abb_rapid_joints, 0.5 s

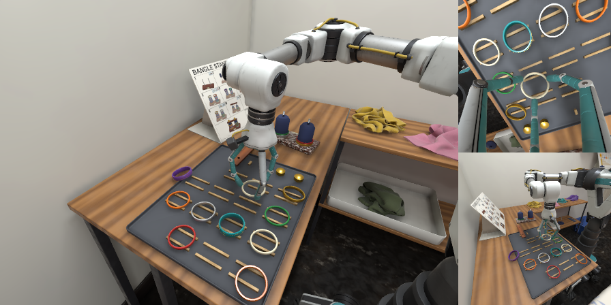R joints 99 35 -97 111 -91 84 -52, 448 -43 57, 0 0 -100, 63 -78 0, 60, tips 0 -35 199, 32 18 199, -32 18 199. Torso joints 250. Camera 270 389 485, 42 -71 -56, -85 -52 1
MoveAbsJ [99.3,34.5,-96.6,111.1,-90.8,84.2,-52.4], vmax, fine, tool0;
g_MoveTo 59.7;
Set_thumb [0.0,-35.4,198.6];
Set_index [32.1,18.1,199.0];
Set_middle [-31.7,18.3,199.0];
Set_torso [250.3];

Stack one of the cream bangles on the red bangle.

MoveAbsJ [103.1,56.0,-94.8,119.1,-87.6,88.8,-67.9], vmax, fine, tool0;
g_MoveTo 44.7;
Set_thumb [0.0,-26.6,197.1];
Set_index [18.5,10.6,196.3];
Set_middle [-18.3,11.4,196.2];
